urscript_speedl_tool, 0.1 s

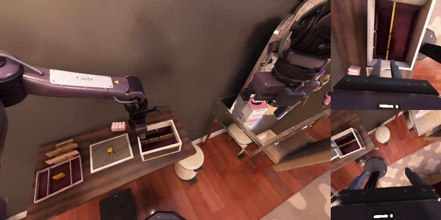R 259 283 240, 2 100 3, 100 -2 1, 110. L -106 567 344, 0 100 0, 31 0 -95, 26. Base. Head 0 47. Camera 1534, 1 75 66, 100 -1 0

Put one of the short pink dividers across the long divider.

speedl(in_tool([0.000, 0.000, 0.000, 0.00, 0.00, 0.00]), a=5) # right
rq_move(0) # right
speedl(in_tool([-0.239, -0.024, -0.003, 0.03, -0.02, -0.07]), a=5) # left
rq_move(195) # left
set_base([0.000, 0.000, 0.00])
set_head([0.00, 0.00])
